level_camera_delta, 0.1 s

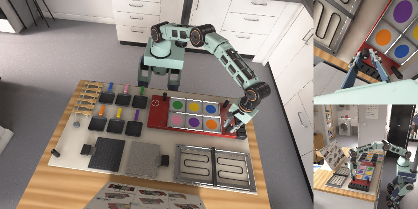R 403 805 435, 0 100 1, -66 0 75, 29. Base. Camera 892, 3 82 57, 100 -4 0

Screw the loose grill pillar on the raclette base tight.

R500500500500446500500 B500500500
